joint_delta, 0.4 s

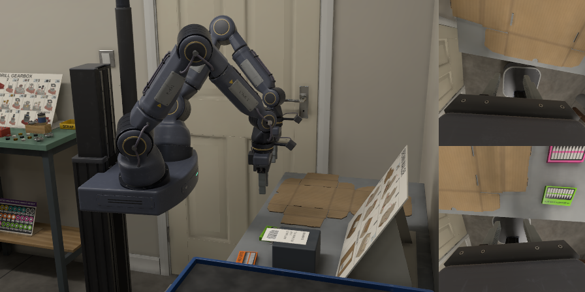R joints -16 39 -1 108 -23 40 33, 433 -90 106, 0 8 -100, 0 -100 -8, 50. L joints 0 31 -2 110 -23 40 16, 432 211 107, 0 -8 -100, 0 -100 8, 50. Torso joints 540. Base. Camera 628 -1630 684, -20 94 -28, 98 20 -3

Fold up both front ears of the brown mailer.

R499503500496500502501500 L503502501496501501496500 B515533479
